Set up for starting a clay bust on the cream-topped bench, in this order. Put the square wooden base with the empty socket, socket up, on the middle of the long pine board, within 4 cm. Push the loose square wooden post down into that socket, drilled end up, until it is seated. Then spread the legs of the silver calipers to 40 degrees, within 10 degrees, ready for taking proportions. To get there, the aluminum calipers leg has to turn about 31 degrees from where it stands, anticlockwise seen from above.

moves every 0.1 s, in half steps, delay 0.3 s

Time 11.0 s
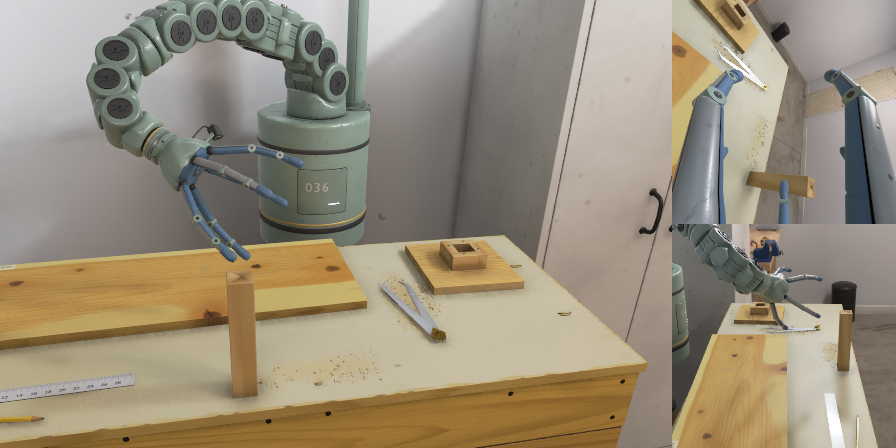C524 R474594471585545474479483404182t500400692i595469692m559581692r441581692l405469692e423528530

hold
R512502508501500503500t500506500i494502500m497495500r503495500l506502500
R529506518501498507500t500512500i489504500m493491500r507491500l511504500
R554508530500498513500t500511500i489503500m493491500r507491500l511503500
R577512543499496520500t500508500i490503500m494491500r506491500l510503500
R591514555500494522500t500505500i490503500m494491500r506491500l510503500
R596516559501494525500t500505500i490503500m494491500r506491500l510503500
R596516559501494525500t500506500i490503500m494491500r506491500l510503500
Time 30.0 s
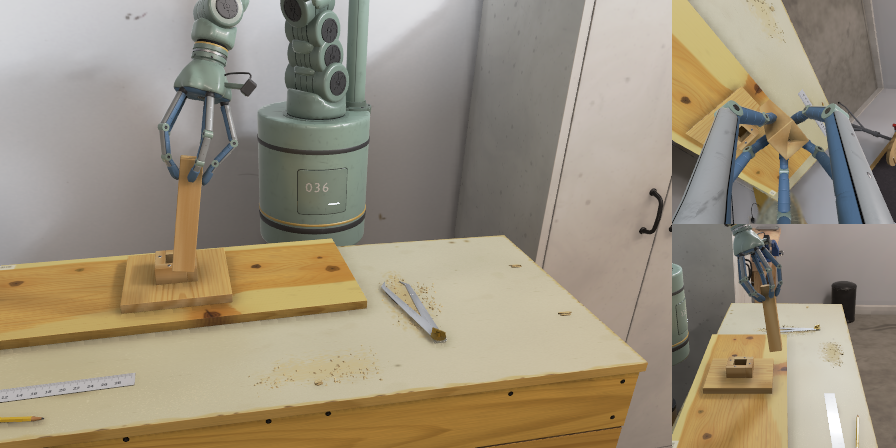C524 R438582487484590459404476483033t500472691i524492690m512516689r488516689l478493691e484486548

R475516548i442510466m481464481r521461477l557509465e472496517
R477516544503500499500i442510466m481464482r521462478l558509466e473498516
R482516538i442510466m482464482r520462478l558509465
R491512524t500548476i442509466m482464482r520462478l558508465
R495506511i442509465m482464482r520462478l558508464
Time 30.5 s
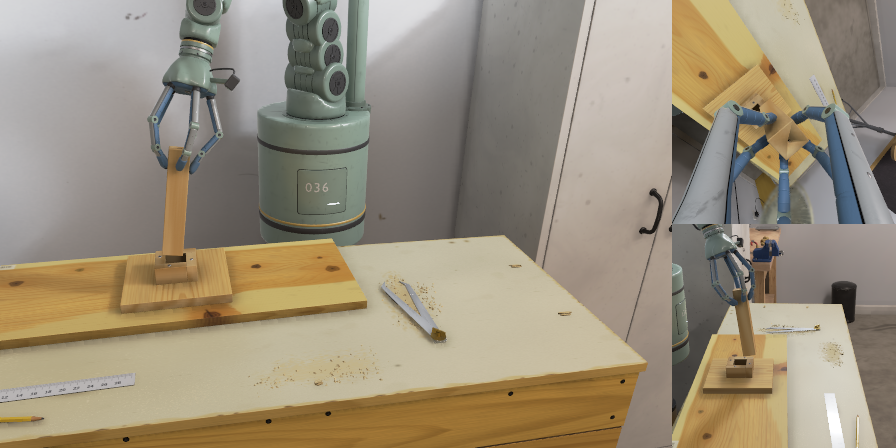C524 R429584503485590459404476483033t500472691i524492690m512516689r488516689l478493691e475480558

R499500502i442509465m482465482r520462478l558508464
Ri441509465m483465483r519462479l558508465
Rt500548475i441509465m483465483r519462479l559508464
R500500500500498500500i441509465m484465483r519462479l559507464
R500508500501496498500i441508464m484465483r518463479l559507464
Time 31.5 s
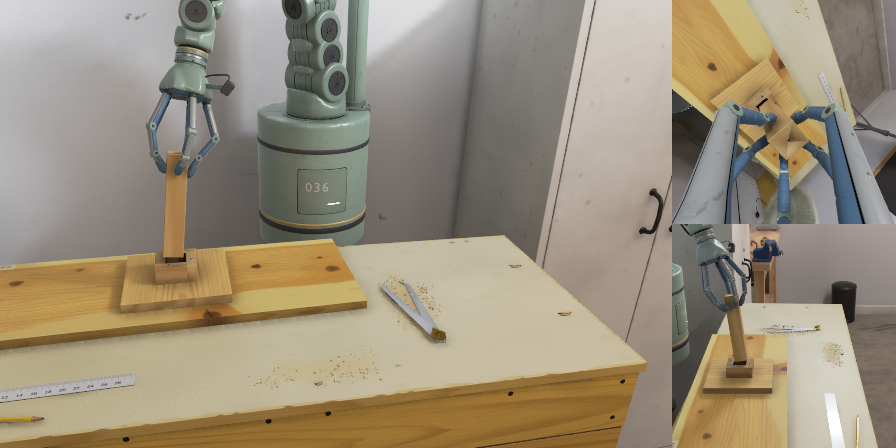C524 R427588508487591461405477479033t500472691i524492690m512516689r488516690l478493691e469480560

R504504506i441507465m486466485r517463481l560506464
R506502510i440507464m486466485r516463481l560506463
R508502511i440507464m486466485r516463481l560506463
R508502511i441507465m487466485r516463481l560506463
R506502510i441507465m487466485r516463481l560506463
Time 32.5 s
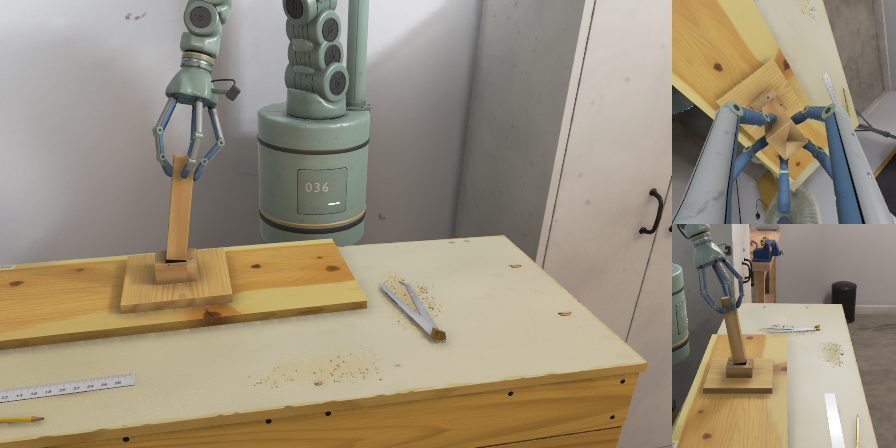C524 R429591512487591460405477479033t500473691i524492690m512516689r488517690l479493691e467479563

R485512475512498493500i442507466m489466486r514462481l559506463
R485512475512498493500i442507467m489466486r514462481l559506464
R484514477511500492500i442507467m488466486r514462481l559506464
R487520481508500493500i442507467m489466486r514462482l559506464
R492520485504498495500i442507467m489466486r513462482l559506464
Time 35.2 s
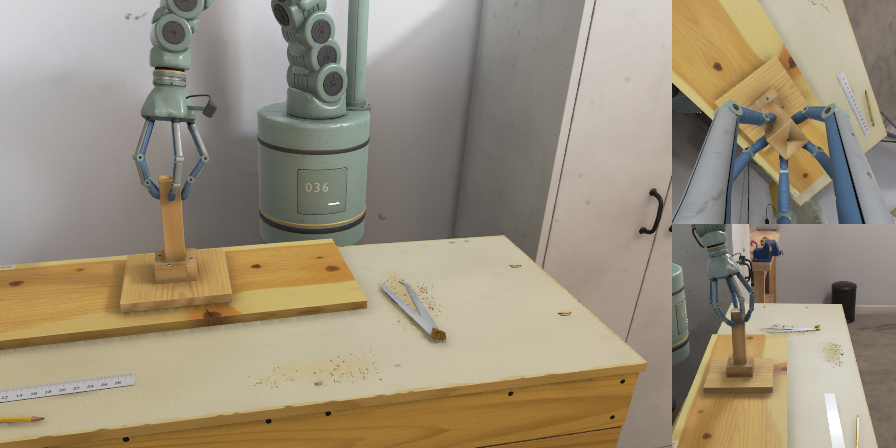C524 R424599504496597475403490476032t500472691i524492690m511516689r489516689l479493690e461490547

Rt500499500i501500499m501501499r499501499
Rt500495500i504499500m504506500r496506500l493498500
Rt500491500i510497500m509513501r491512501l489496501
Rt500494500r492512502
Rt500499500i505498500r495506501l494498500
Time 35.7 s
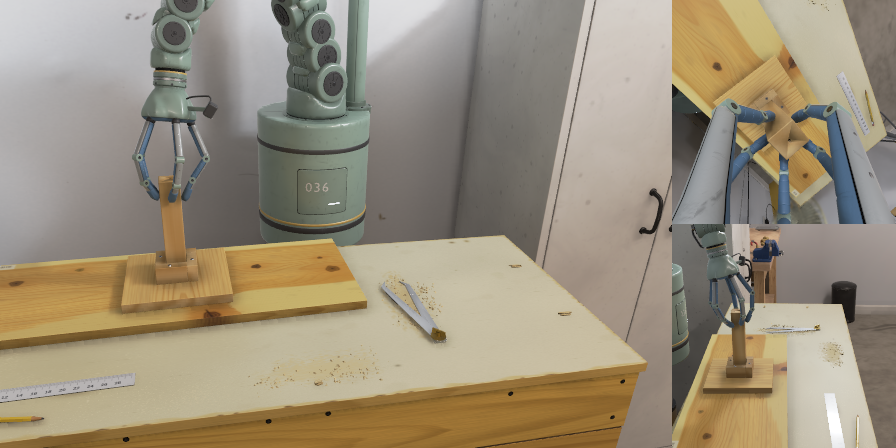C524 R424599504496597474403489476040t500468692i527491691m514519689r486519690l476492691e461490547

Rm501502501
Rl499500500
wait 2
R500480500t500496500i504499500m502503500r497504500l496499500
R500458500e518486509
R500434500m502503500
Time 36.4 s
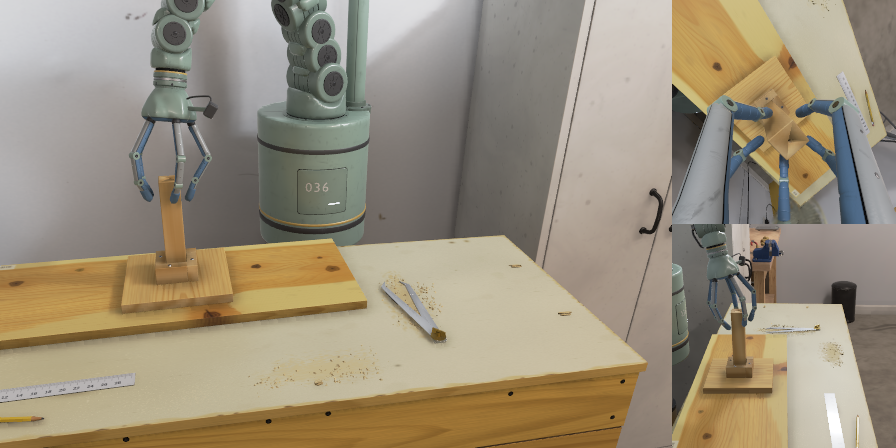C524 R424599504496597474403489476063t500462692i536488691m522531691r478531691l464488691e461490547

R508422502500496500500t500504500i497501500m498497500r502498500l503501500
R532424502501488503500t500510500i492503500m494492500r506492500l509503500
R565444502500478504500t500512500i489503500m493490500r507491500l511504500
R592476502498472508500t500513500i489503500m493490500r507491500l511504500
R604504501500472509500t500513500i490503500m493490500r507491500l511504500
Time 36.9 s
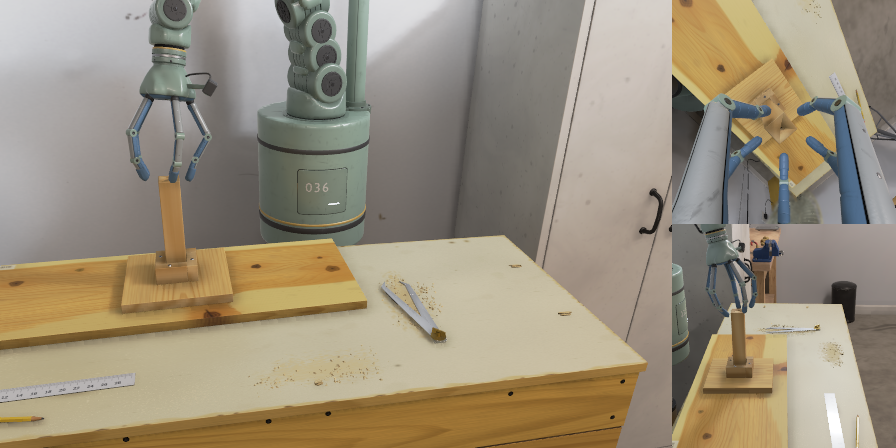C524 R424586504495596474404488476069t500460692i539487691m524533691r476534691l461487691e466485550

R606526500501474507500t500513500i490503500m493490500r507491500l511504500
R604536496501476507500t500513500i490503500m493490500r507491500l511504500e584518505
R603542494500478504500t500506500i489503500m494491500r507491500l511504500e578524504
R599546492500480504500t500504500i490503500m497496500r503496500l505502500
R597550491502480505500i496501500m498497500r503496500l504501500
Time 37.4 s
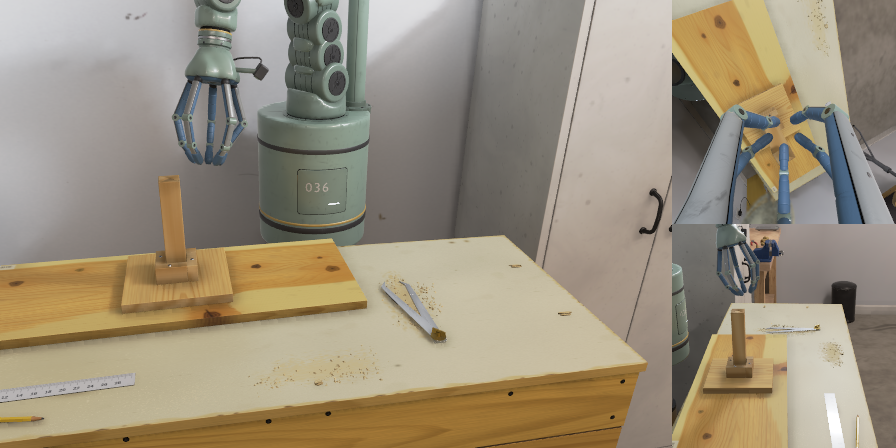C524 R447582504494596472413482455029t500482692i522493691m512517692r487518691l479493691e487480555

R595552492501480507500t500502499m499498499r501499499l502501499
R596552493499478506500t500506497i494502497m494492496r505493497l509503497
R596552495499476506500t500501500i498501500m500499500r501499500l501500500
R595554501503478504500t500499501e555530495
R595554501505478503500r500500501
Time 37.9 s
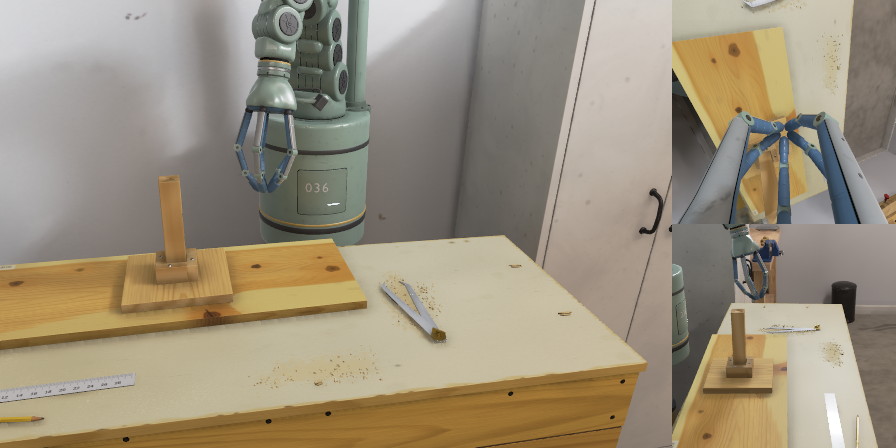C524 R470593502494596471423477441010t500490692i511496691m506509692r493510691l489496691e506487555

R596552504510478503500
R595552506513480500500
R593554509516480499500
R592552511516480499500
R592554511516480499500
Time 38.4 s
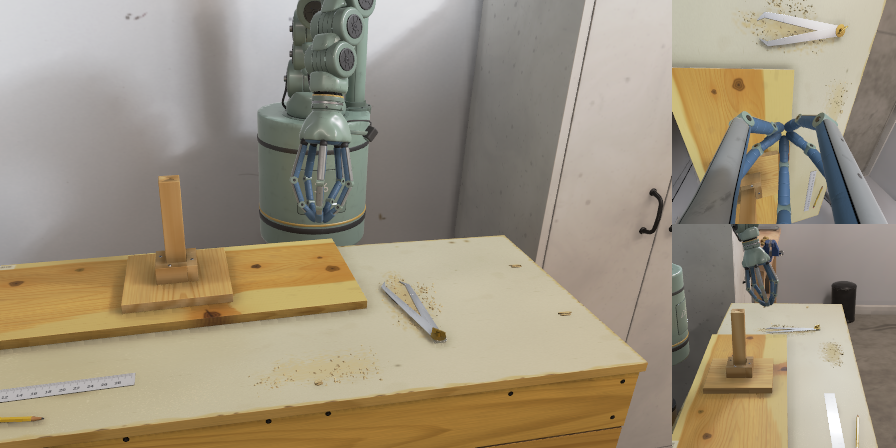C524 R498608502496596473439476424007t500490692i510497691m506508691r494509691l490497691e521495554

R589558514516480499500
R580560509514480498500
R565564507514482498500
R552562503512484497500
R539562501511484496500
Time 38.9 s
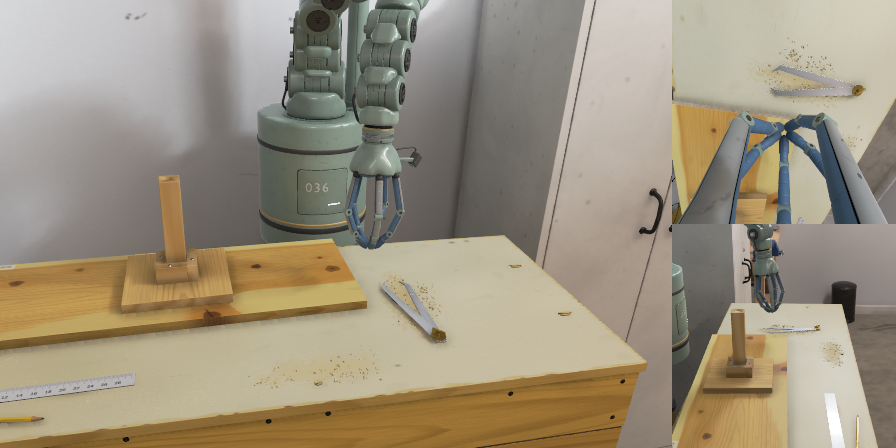C524 R521622505498599486452487413007t500490692i510497691m506508691r494508692l490497691e535508551

R525552499509488495500e487528449
R515540496508492497500e486514451
R506522496504496497500e491510473
R501508498e495506491
Re498498499
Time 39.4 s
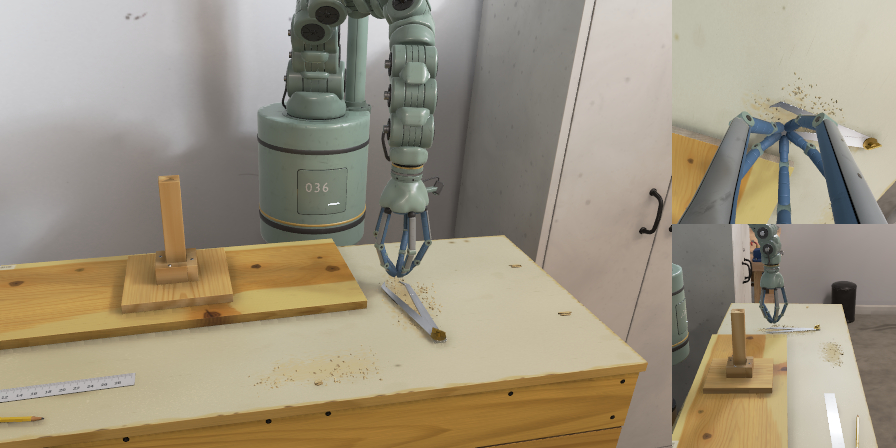C524 R536638508499600497467497406007t500490692i510497691m506508691r494508692l490497691e537520542

hold
hold
hold
R498510499
R498518499
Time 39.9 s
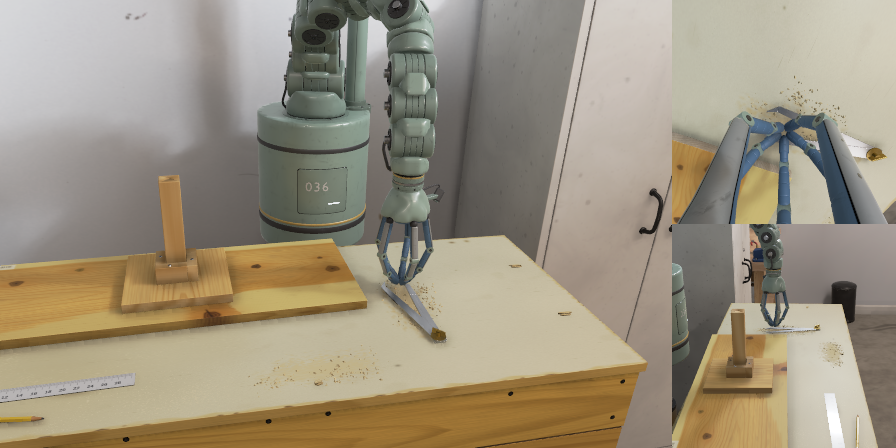C524 R537642507501600500469500405007t500490692i510497691m506508691r494508692l490497691e536521539

R500522500
R500520500
R500518500
R500514500t500497500i502499500m502503500r499502500l498499500
R500508500
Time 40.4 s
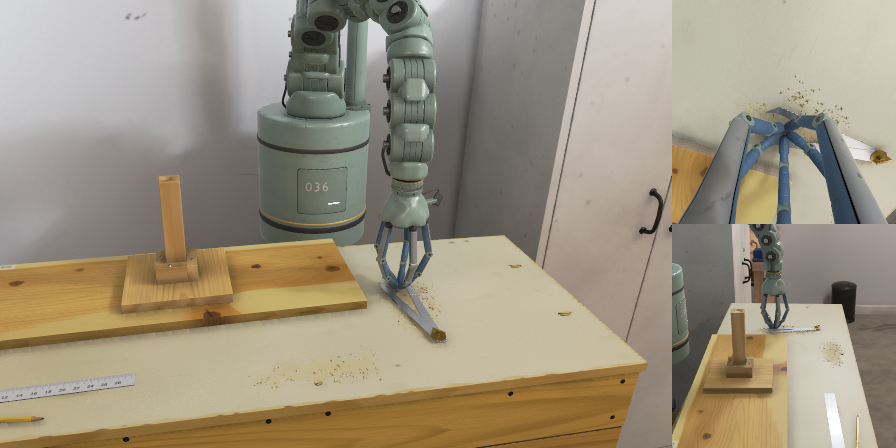C524 R537645507501600500469500405007t500490692i510497691m506508691r494508692l490497691e535523538

Rl498499500
Rl498499501
Rt500495501i504499501m503504501r497504501l495498501
R502504501t500494501i505498501r496505501l494498501
Ri505498501m503504501r496505501
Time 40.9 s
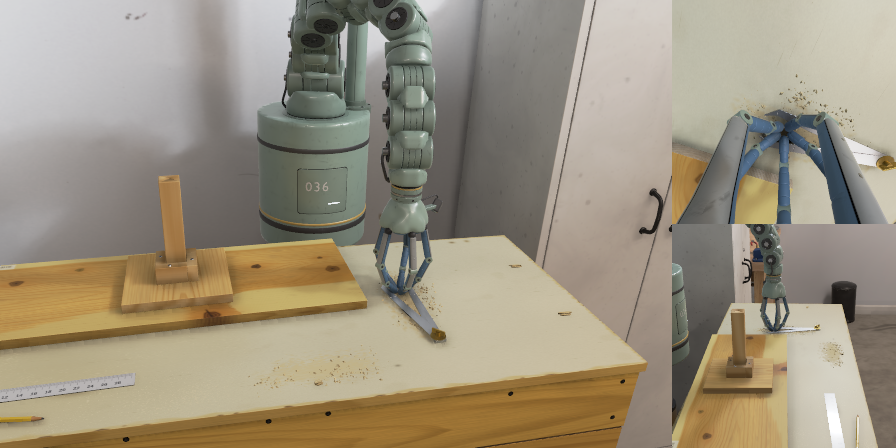C524 R537648507501600500469500405010t500489691i511496691m507509691r494509691l489497691e535525537

Rt500493501i508498501m504506501r495507501l493498501
R502504501m504506501l493498501
Rt500491500i509497501m506508501r494508501l491497501
R502504501i508498501
R502504501500502500500t500492499i510497500m506508500r494508500l491497500
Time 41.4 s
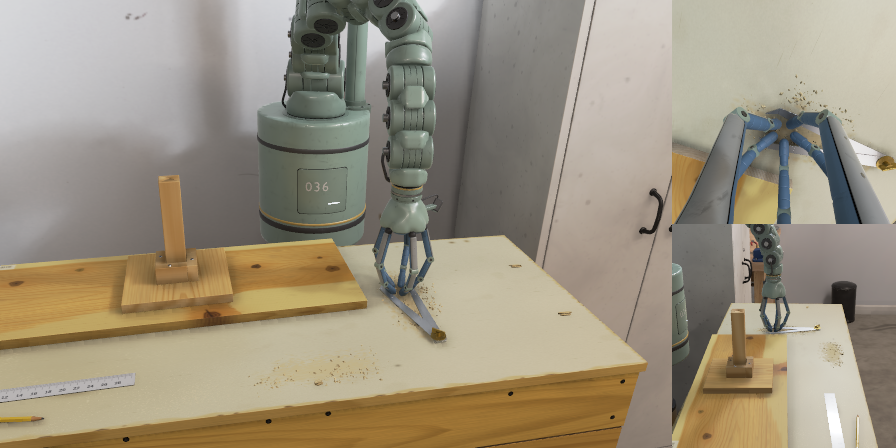C524 R537648507501600500469500405022t500482692i516495691m510514691r490514691l484495691e535525537

Rt500497500i510497500m506508500r494508500l490497500
Rt500499500i509497500m505508500r494508500l491497500
R503504499t500499500i509497500m505507500r494508501l491497501
hold
Rt500499500i504499500
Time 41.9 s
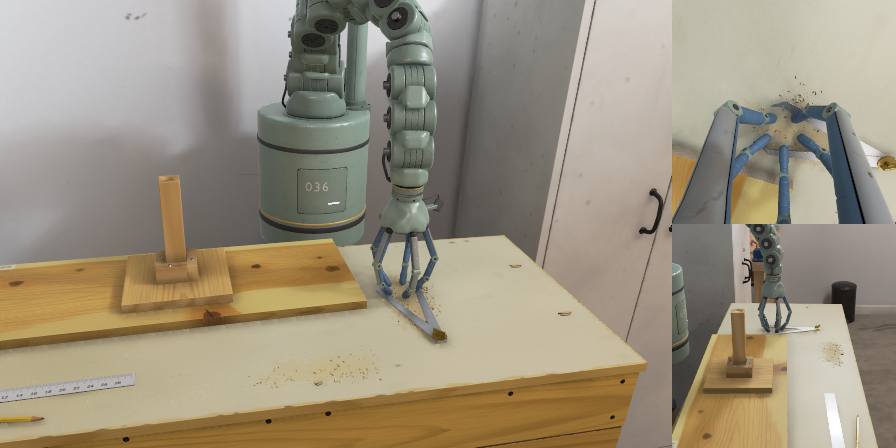C524 R538648508501600500468500405042t500472691i526492691m516522691r484522691l474492691e535525537

R500504500500502500500i499500500m500500501r499502500l498499500
Rt500497500
R502504501t500495501i499500501r499501501l499500501
Rt500494501i501500501m500501501r499501501l498499501
R502504501t500493500i503499500m502502500r498503501l496499501
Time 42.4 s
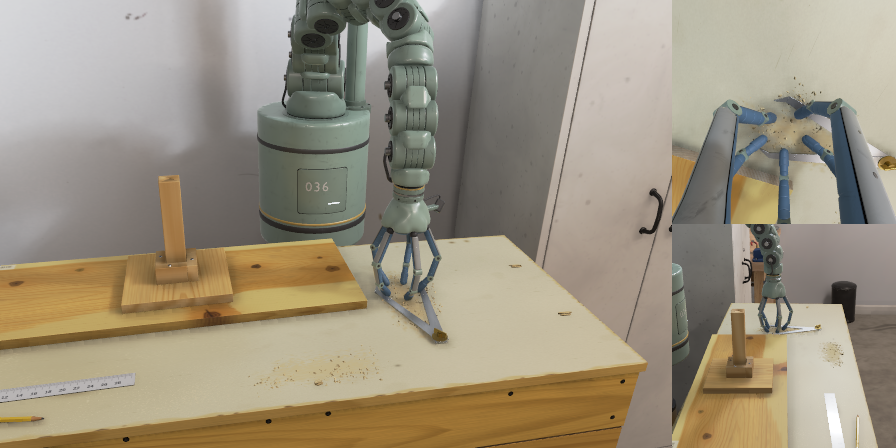C524 R538648508500600500468500405052t500471691i533489691m521528691r480527691l469490691e536526537

R502504501502502501500i503499500m501502500r499502501
R502504501t500492499i507498500m504505500r496505500l493498500
R502504501t500498500l493498500
Rt500497501i509497501m506508501r494509501l491497501
Rt500498501i510497501m506508501r494508501l492497501
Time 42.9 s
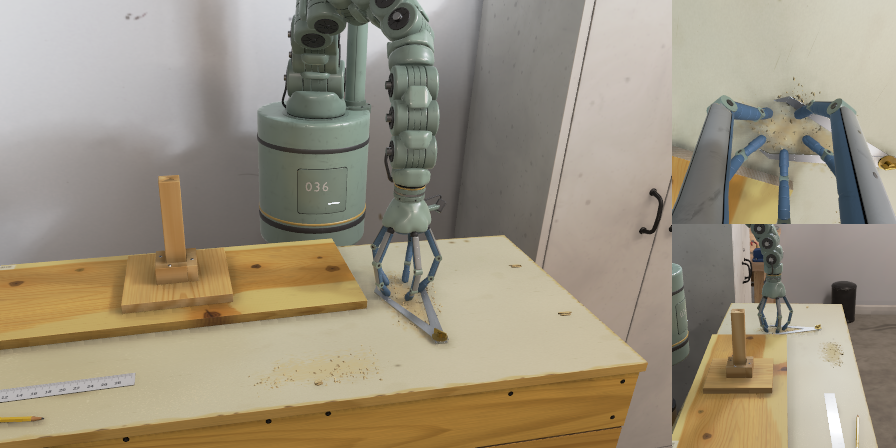C524 R538648508500600500467500406060t500462691i534489691m521529691r479528691l466489691e536526537

R504504500500502500500t500496500i511496501m507509501r493509501l491497501
hold
Rt500495500i510497500m506508500r494508500l491497500
R503504499
Rt500495500i510497500m505507500r495507500l491497500
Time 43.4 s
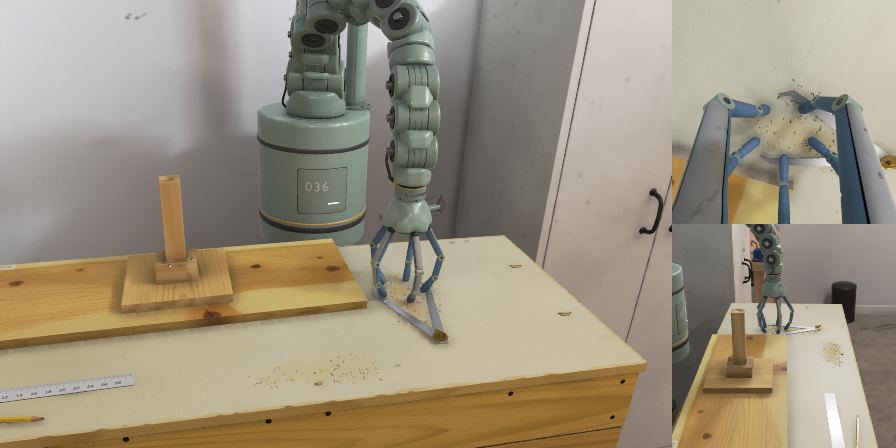C524 R539648508500600500466500406078t500456692i543486691m527537691r473537691l456486691e536526537

Rt500495500i508497500m504506500r496506500l493498500
R502504501501502498500t500494500i508497500m504506500r495506500l493498500
Rt500495500i508498501m504505501r496506500l494498500
R504504500t500496499m503505500r496506500l495498500
Rt500495500i506498500m504505500r495507500l494498500
